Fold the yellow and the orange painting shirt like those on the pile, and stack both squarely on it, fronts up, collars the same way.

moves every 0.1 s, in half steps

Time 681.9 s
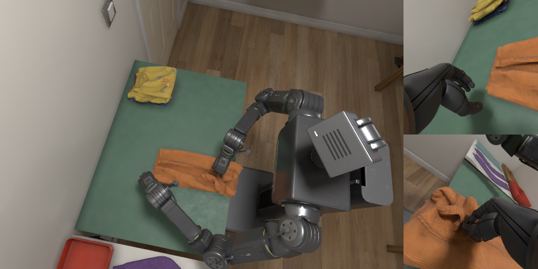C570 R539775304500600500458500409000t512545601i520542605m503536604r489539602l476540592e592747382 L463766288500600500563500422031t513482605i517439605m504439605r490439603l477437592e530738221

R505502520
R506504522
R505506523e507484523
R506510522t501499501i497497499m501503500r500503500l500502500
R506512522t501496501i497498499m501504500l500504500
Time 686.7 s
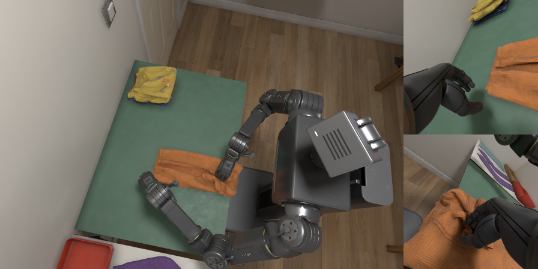C570 R545780302500600500458500409018t513524605i517556605m504554605r489551602l476554592e598748381 L463766288500600500563500422031t513482605i517439605m504439605r490439603l477437592e530738221

R503500503t500505500i500496500m500495500r500494500l500495500
R503500503t500505500i500496500m500495500r500495500l501495500
Rt500505500i500496500m500495500r500494500l501495500
R504500502t500505500i500496500m500495500r500494500l500495500
R504500502t500506500i500496500m500495500r500494500l500495500
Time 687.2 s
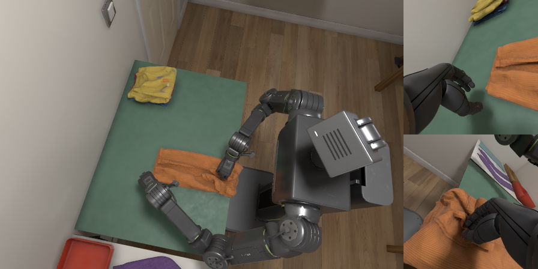C570 R545780302500600500458500409005t513531605i517550605m503547606r489543603l477546592e598748382 L463766288500600500563500422031t513482605i517439605m504439605r490439603l477437592e530738221

Rt500506500i500496500m500494500r500495499l500495500
Rt500506500i500495500m500494500l500495500
Rt500507499i500495500m500493499l500496500
Rt500508499i500494500
Rt500506499i500493499m500494498
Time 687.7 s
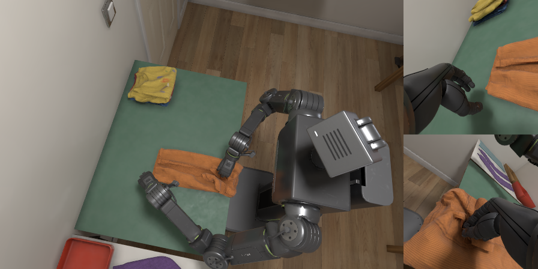C570 R545780302500600500458500409000t513532606i517546606m503543607r489539602l477540592e598748382 L463766288500600500563500422031t513482605i517439605m504439605r490439603l477437592e530738221

Rt500505498i500492498m500496498
Rt500514496i500494498m501494497
Rt502523493i499491497m501492496
Rt503531488i499488495m501490495
Rt503530487i499490495
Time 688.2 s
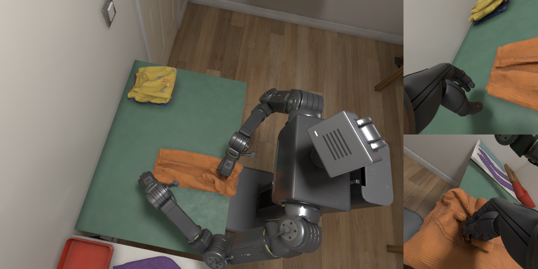C570 R545780302500600500458500409000t513538605i521540605m501542607r489539602l477540592e598748382 L463766288500600500563500422031t513482605i517439605m504439605r490439603l477437592e530738221

Ri497489495m503489495
Rt503524489m503490495
Rt502519490i494491496
hold
Ri495488495
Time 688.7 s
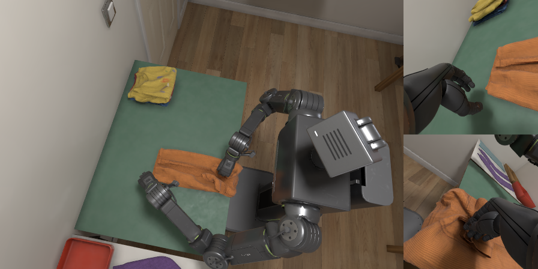C570 R545780302500600500458500409000t509548602i516543606m504533602r489539602l477540592e598748382 L463766288500600500563500422031t513482605i517439605m504439605r490439603l477437592e530738221

Ri500486494
Rt507516492
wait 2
R501500504
R501500507
R501500513
R502500517e510496507
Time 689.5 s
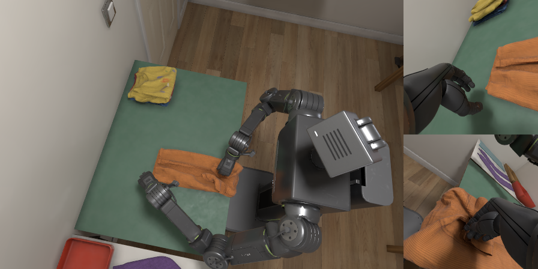C570 R545780303500600500458500409000t509547602i515542605m504531601r489539602l477540592e598747383 L463766288500600500563500422031t513482605i517439605m504439605r490439603l477437592e530738221

R502500520e517496506
R500500521e520498504
R501500518
R502500514
hold
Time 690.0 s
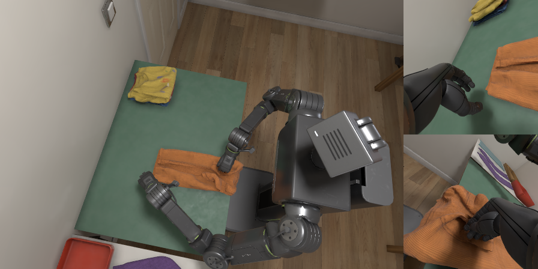C570 R545780307500600500458500409000t509547602i515542605m504531601r489539602l477540592e602747384 L463766288500600500563500422031t513482605i517439605m504439605r490439603l477437592e530738221

hold
hold
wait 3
R503498503t507515492m500501501
R504498507t505505498i502493497m499507503r500505501l499505501
R505498509t504487502i502505500m499518504r500509501l499512501
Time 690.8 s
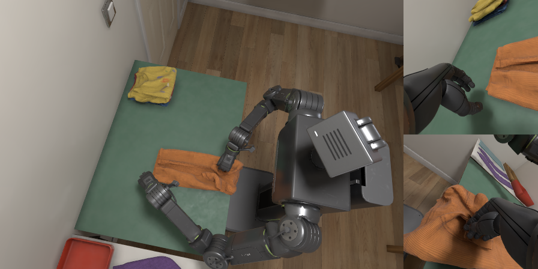C570 R546780308500600500458500409000t510547602i517542605m504532601r489541602l476542592e602746385 L463766288500600500563500422031t513482605i517439605m504439605r490439603l477437592e530738222

R505498509t503480503i501513500m499523504r500516500l499519501
R507496510t502475503i500514500m499520505r500511500l501513499
R505496509t501474505i500513501m499517506r501507499l501507499
R504498507t501475506r500505500l501503499
Rm500514504
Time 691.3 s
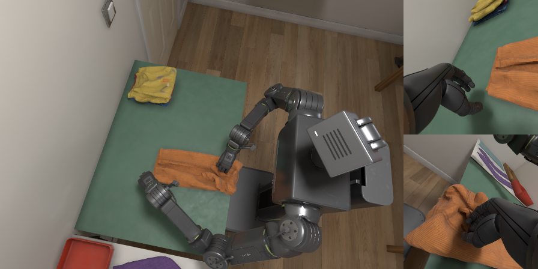C570 R546780310500600500458500409016t513525604i518556605m503551605r489555602l476558592e603745387 L463766288500600500563500422031t513482605i517439605m504439605r490439603l477437592e530738221

hold
Rr500501500
hold
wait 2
R501490501
R500482503
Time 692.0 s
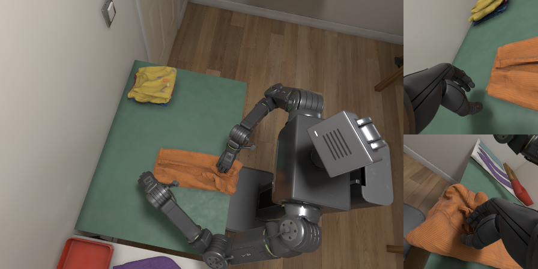C570 R546779310500600500458500409021t513522604i518557605m504557605r489557602l477559592e603745387 L463766288500600500563500422031t513482605i517439605m504439605r490439603l477437592e530738221

R498468507
R498460510
R497454514
R494454517
R489458524
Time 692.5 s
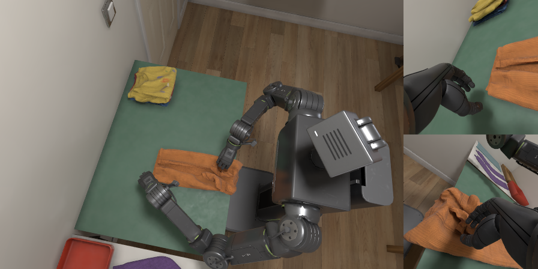C570 R545772313500600500458500409022t513522604i518557605m504557605r489557602l477559592e601743389 L463766288500600500563500422031t513482605i517439605m504439605r490439603l477437592e530738221

R483462532e479476527
R473464544e479468536
R465466554
R461468561
R462472559
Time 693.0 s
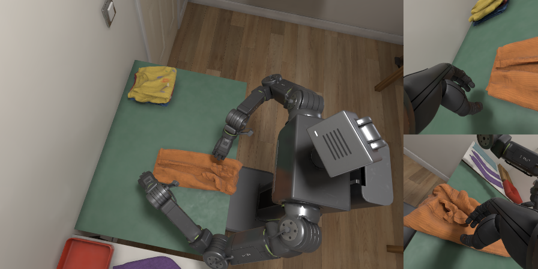C570 R539764322500600500458500409022t513522604i518557605m504557605r489557602l477559592e597737396 L463766288500600500563500422031t513482605i517439605m504439605r490439603l477437592e530738221

R468478548
R476484536
R486490521
hold
hold
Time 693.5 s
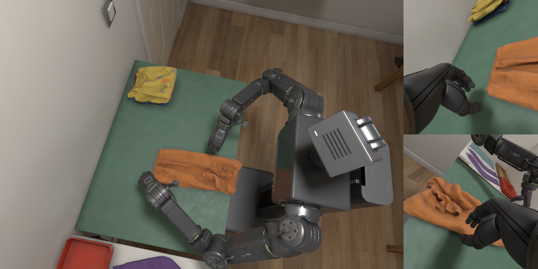C570 R534761330500600500458500409022t513522604i518557605m504557605r489557602l477559592e596732400 L463766288500600500563500422031t513482605i517439605m504439605r490439603l477437592e530738221

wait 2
L503498503501502501500
L505494512506508503500
L509490524513516505500e497498497
L512484540521524508500e496494493
L519476553532530511500e495492488
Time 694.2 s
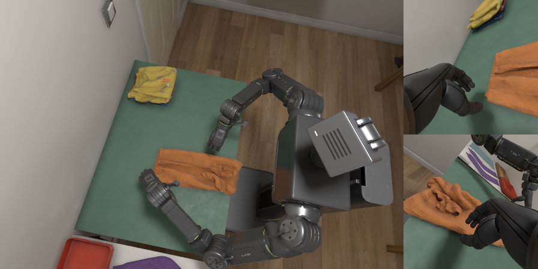C570 R534761330500600500458500409022t513522604i518557605m504557605r489557602l477559592e596733400 L464765292498600506556506418031t513482605i517439605m504439605r490439603l477437592e530738221

L523466563540534514500e496490487
L527458571549536518500e495490486
R501500499 L525446572556534522500e495488483
L521436567563526524500e494488481
L510426556567514523500e494486478
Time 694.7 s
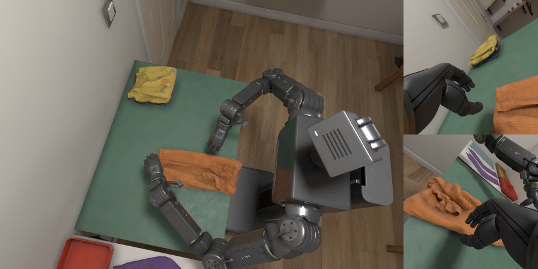C570 R534761330500600500458500409022t513522604i518557605m504557605r489557602l477559592e596732400 L468755308490591541532541415031t513482605i517439605m504439605r490439603l477437592e529735218

L494424541568500521500e494484476
L474428519564482520500e494482476
L451444494557464515500e495482474
L428468466544444506500e497482473
L414504438527430497500e498484472
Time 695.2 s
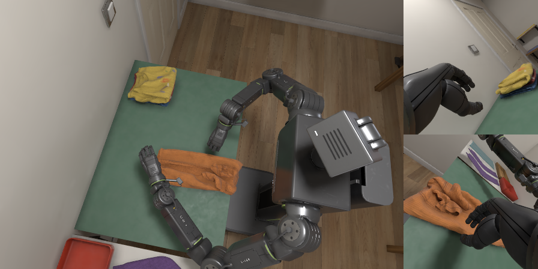C570 R534761330500600500458500409022t513522604i518557605m504557605r489557602l477559592e596732400 L461741313471563572533577446031t513482605i517439605m504439605r490439603l477437592e528731212

L410546411505420485500e500484473
L417588386484416474500e500482470
L438626367464418460500e498480472
L465636364450430451500e495478474
L489606385446450450500e490472480
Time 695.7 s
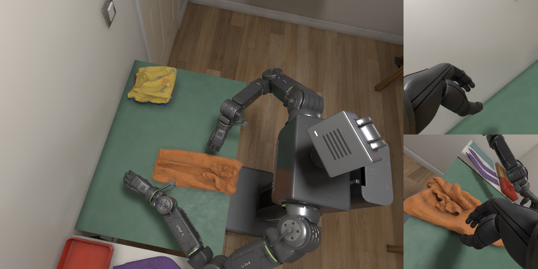C570 R534761330500600500458500409022t513522604i518557605m504557605r489557602l477559592e596733400 L444759289450577541571563469031t513482605i517439605m504439605r490439603l477437592e528728205

L508560417450474451500e484468485
L521524449455494454500e481466491
L531506469464508457500e480466493
L540498482469516460500e482468495
L546494491476522462500e483472496
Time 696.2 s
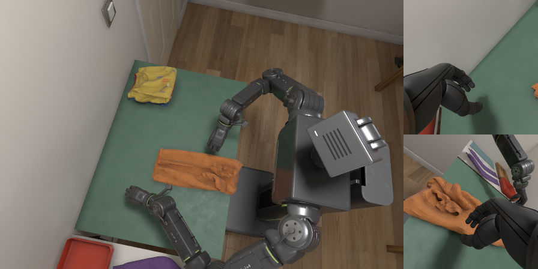C570 R534761330500600500458500409022t513522604i518557605m504557605r489557602l477559592e596732400 L449768276476597510588525460031t513482605i517439605m504439605r490439603l477437592e525721203

L545492496480524467500e485476498
L543490499486524470500e487480498
L538490500488520475500
L530490500492516483500
L520492501496512490500
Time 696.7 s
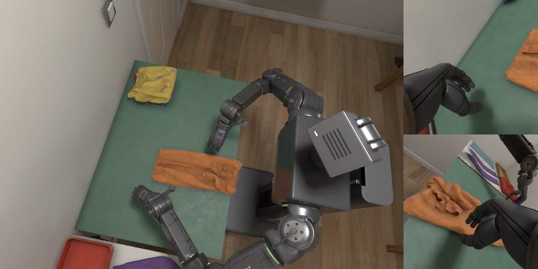C570 R534761329500600500458500409022t513522604i518557605m504557605r489557602l477559592e596733400 L457766275497600501583502445031t513482605i517439605m504439605r490439603l477437592e523717202

hold
L504498502500502497500
hold
hold
L501498499
hold
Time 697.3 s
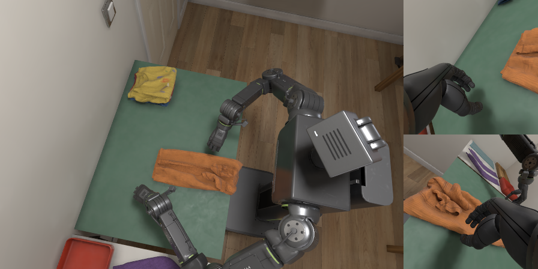C570 R534761330500600500458500409022t513522604i518557605m504557605r489557602l477559592e596733400 L459766275500600500582500443031t513482605i517439605m504439605r490439603l477437592e522716202

R501498499
R502496490496496501500
R502490479487492501500e490498501
R502482460477484502500e486496502
R501472445464480503500e480494502
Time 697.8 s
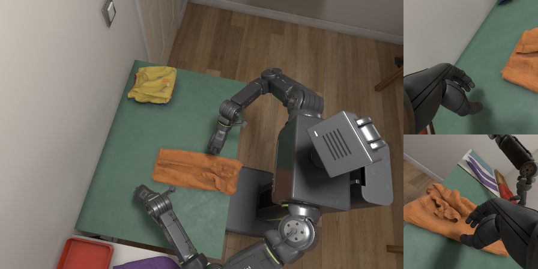C570 R534759325500600492463492407022t513522604i518557605m504557605r489557602l477559592e595732400 L459766275500600500582500443031t513482605i517439605m504439605r490439603l477437592e522716201

R497458432452476504500e476494500
R493442425440478506500e473494500
R485426421430482510500e470494500
R471412424423490511500e465492500
R450400434419504509500e459490500 L503498500
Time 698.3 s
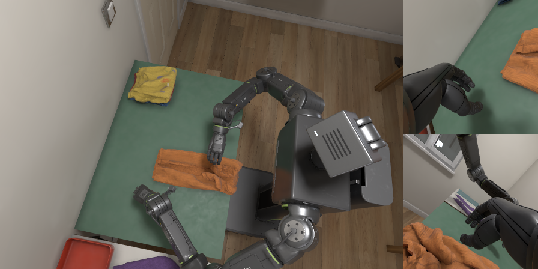C570 R531745308498585448477449417022t513522604i518557605m504557606r489557602l477559592e589731400 L459766275500600500582500443031t513482605i517439605m504439605r490439603l477437592e522716202

R424394453420520508500e456486500
R395398474423538505500e455484498
R364412500433554501500e453484497
R337438527449572498500e452482495
R318472556469586490500e451482494
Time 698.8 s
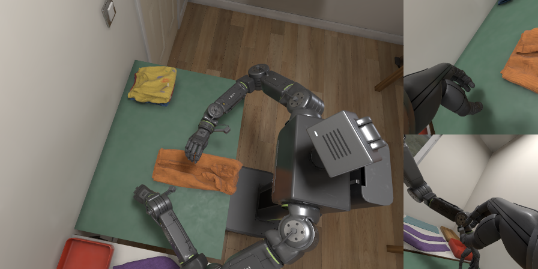C570 R504725304472552419460417461022t513522604i518557605m504557606r489557602l477559592e579727400 L459766275500600500582500443031t513482605i517439605m504439605r490439603l477437592e522716201

R312512582491594481500e451480494
R324550601514596471500e452480492
R349582614536588459500e452478492
R387606614550576446500e454476491
R429618609558558436500e457476491
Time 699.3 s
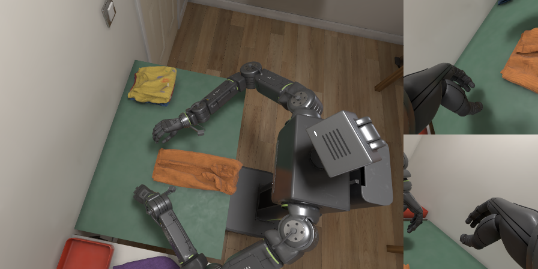C570 R470739327447573456424436486022t513522604i518557605m504557606r489557602l477559592e569722399 L459766275500600500582500443031t513482605i517439605m504439605r490439603l477437592e522716201

R469616596560538432500e459476491
R501606581555522430500e462476491
R523588563548508434500e466476493
R535568547539500439500e471480492
R538548533529494449500e475482493
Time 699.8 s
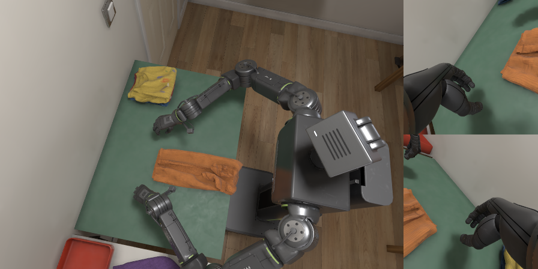C570 R472760343485599493403484482022t513522604i518557605m504557606r489557602l477559592e562718397 L459766275500600500582500443031t513482605i517439605m504439605r490439603l477437592e522716201

R534530523522492461500e480486493
R523516514512494475500
R514506506506496486500
R507502502
hold
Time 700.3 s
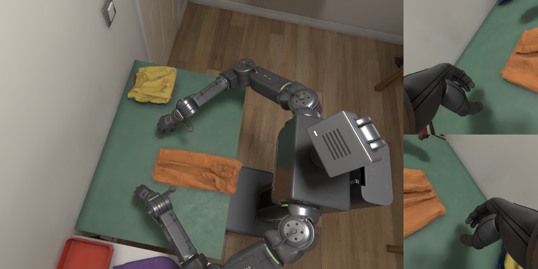C570 R476763346500600500403500478022t513522604i518557605m504557606r489557602l477559592e559716397 L459766275500600500582500443031t513482605i517439605m504439605r490439603l477437592e523716201

hold
R499504490t500498500i500502500m500502500r500502500l500502500 L504502510t500502500i500498501m500498500r500498500l500498500
R495510480t500492500i500508500m500507500r500508500l500507500 L506508522t500508500i500492501m500492500r500492500l500492500
R487522463t500487500i500513500m500512500r500511500l500511500 L508518539t500508500i500492500m500492500r500492500l500492500
R481530450r500510500l501508500 L512526554m500494500l500494500
R477538437i500506500r500506500l501505500 L514532569t500503500
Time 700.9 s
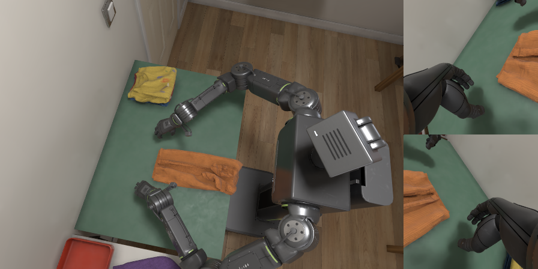C570 R474766341501600500403500478043t512512604i518568605m503567606r489567602l477569592e556718393 L460768281500600500582500443045t513490605i517432605m504431605r489431603l477429592e521718205

R475542431l500503500 L515534576
R476544430 L515534576
R477540434 L515532573
R482532448 L513526559
R487522463 L509518543
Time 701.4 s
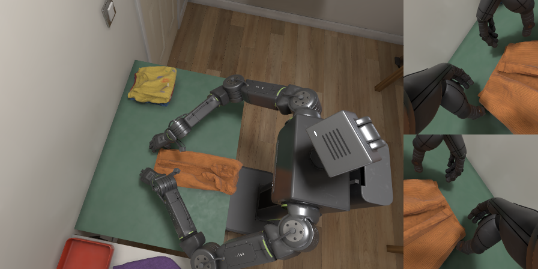C570 R469775327501600500403501478047t512509604i518570605m503569606r489570602l477572592e549724381 L462776296500600500582500443047t513491605i517431605m504431605r489430603l477428592e520724218

R494512478
L504504510
R502500496
hold
L503498500
hold
R501502499 L503502500
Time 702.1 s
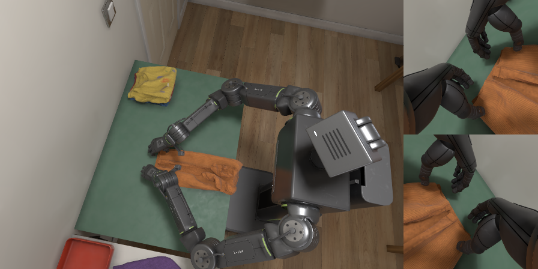C570 R468777324500600500403500478047t512509604i518570605m503569606r489570602l477572592e548725378 L463777299500600500582500443047t513491605i517431605m504431605r489430603l477428592e520725220

R501508499 L503508500
R501516499 L503516500
R503526500 L504526502
R503528500 L504528502
R504526499 L503526503
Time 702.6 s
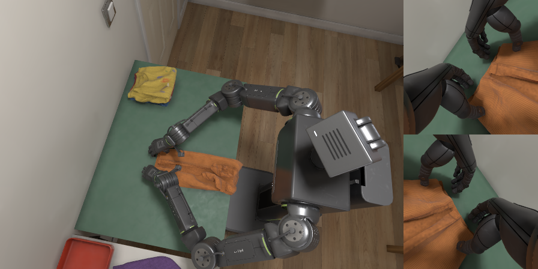C570 R468781324500600500403500478047t512509604i518570605m503569606r489570602l477572592e549726377 L463781299500600500582500443047t513491605i517431605m504431605r489430603l477428592e520727221

R503518497 L501518501
L503510500
hold
hold
hold
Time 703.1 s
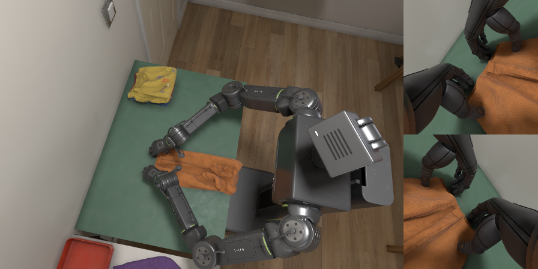C570 R468783324501600500403500478047t511509604i518570605m503569606r489570602l477572592e549727376 L463783300500600500582500443047t512491605i517431605m504431605r489430603l477428592e521727222

R504504502t501506501i500495500m500495500r500495500l500496500 L503504497t501495500i500505500m500505500r500505500l500504500
R507504502 L504504496
R508504503t501506500i500495500m500495500r500495500l500496500 L507504496t501495500i500505500m500505500r500505500
R507506502i500495500m500494500r500495500l500496500 L507504496t501495500i500505500m500505500r500506500l500503500
R507506502t501505500i500495500m500494500r500495500l500496500 L507504496i500505500m500505500r500506500l500504500
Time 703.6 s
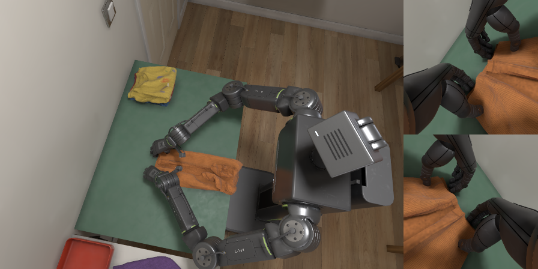C570 R469783324501600500403501478036t512513604i518563605m504562606r489563602l477566592e549727376 L464783299500600500582500443037t512487604i517438605m504438605r490438603l477434592e521728222

R507506502i500494500m500494500r500495500l500496500 L506504495t501496500i500505500m500505500r500506500
R510504502t501505500i500494500m500494500r500495500l500496500 L506504495t501496500i501504500m500505500r500506500l500503500
R510506502t501505500i500494500m500494500r500495500l500496500 L507504496t501496500i501504500m500505500r500506500l500504500
R508506503t501505500i500494500m500494500r500495500l500496500 L507504496t500496500i500504500m500505500r500506500
R508506503t501505500i500494500m500494500r500495500l500496500 L507504496t500496500i500504500m500505500r500506500l500504500
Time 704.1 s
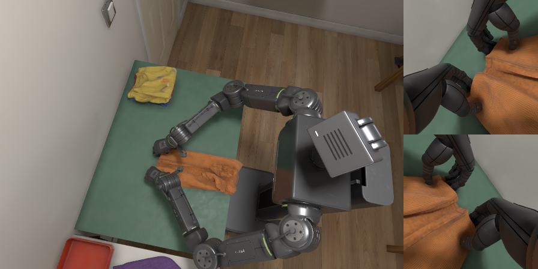C570 R470783324501600500403500478022t511519604i518554606m504553606r489555602l477560592e550727377 L465783298500600500582500443025t512482604i518444605m504445605r490447603l477439592e522728220

R508506503t501505500i500494500m500494500r500495500l500495500 L506504495t501496500i500505500m500505500r500506500l500505500
R508506503t501505500i500494499m500494499r500495500l500495500 L506504495t501496500i500505500m500505500r500506499
R507506502t501505500i500493499m500494499r500495500l500494500 L506504495t501496500i500505500m500506500r500506499l500505500
R507506502t501505500i500494500m500494500r500495500l500494500 L506504495t501496501i500505500m500506500r500506500l500506500
R507506502t501505500m500495500r500494500l500494500e501498507 L506504495t501496501i500505500m500506500r500505500l500506500
